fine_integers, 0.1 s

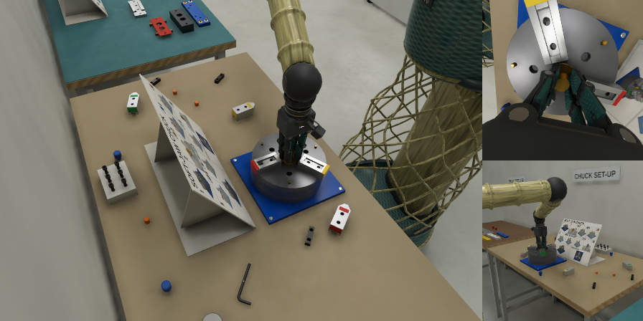R 626 264 115, 0 0 -100, 96 29 0, 21. Base. Camera 866 880 832, -11 -64 -76, -99 16 1
62569,26412,11501,-18717,-25217,-29,2092,0,0,0

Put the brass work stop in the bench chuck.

62620,26401,11416,-18724,-25213,-31,25,3,0,-3
